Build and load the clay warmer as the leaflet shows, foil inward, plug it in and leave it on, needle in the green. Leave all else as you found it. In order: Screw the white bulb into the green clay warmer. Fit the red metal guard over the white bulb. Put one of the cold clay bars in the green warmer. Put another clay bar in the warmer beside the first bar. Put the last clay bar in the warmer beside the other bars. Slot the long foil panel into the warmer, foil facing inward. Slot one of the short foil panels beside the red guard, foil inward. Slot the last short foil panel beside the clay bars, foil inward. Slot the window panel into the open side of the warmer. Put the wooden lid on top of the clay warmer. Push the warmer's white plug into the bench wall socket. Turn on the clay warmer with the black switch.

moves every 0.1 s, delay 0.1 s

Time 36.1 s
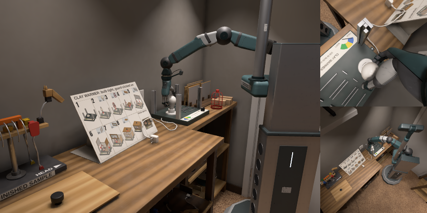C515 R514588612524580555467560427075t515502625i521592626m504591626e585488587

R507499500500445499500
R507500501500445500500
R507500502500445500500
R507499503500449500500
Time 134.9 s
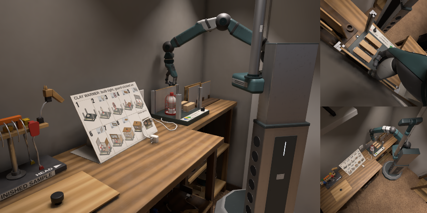C515 R511562645458582539562557447005t516542623i522560601m505564607e593465616

R546488533501533500500
R542494540501541499500
R538499544501546499500
R536500547501548500500
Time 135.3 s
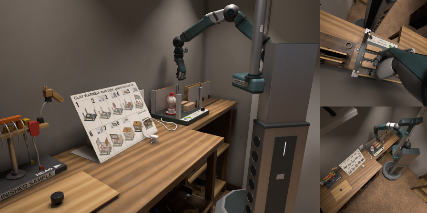C515 R531557660483581556529558424005t516542623i522560601m505564607e602458623

R536500547501549500500
R536500548501550500500
R536500549501551500500
R536501550501551500500
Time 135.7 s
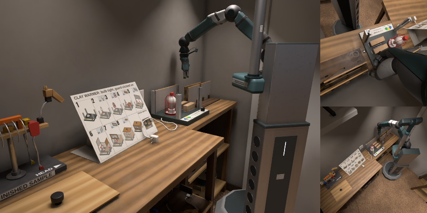C515 R548558680524580555472560425005t516542623i522560601m505564607e607458633

R537500551501551500500
R538500552501551500500
R538500552501551500500
R538500552501551500500
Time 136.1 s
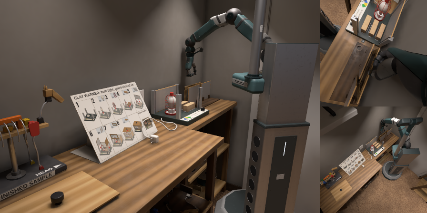C515 R565558701556579524429561465005t516542623i522560601m505564607e613463646

R539502551501550500500
R541506551502547501500
R541515548502540501500
R539523543501532500500
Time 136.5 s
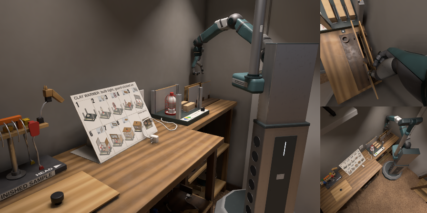C515 R582560721558580484423561521005t516542623i522560601m505564607e621470659

R528529530500521500500
R517530518501512500500
R507523507
R502515501
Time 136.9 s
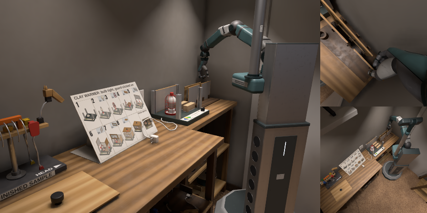C515 R593571732552579468432561541005t516542623i522560601m505564607e624478666

R500507500
hold
hold
R500500499500500500500
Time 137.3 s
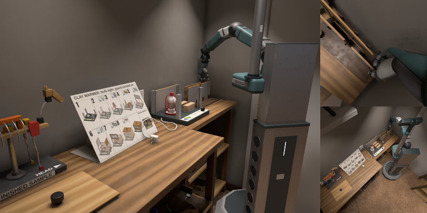C515 R593574731552580468432560541005t516541623i522560601m505564607e624479666

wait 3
R500503500
R500507500
R500512500
R500514500
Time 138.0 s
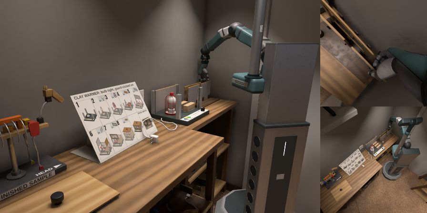C515 R593576731552580469432560541005t516542623i522560601m505564607e623480667

R501515500
R501514500
R501512500
R500507500
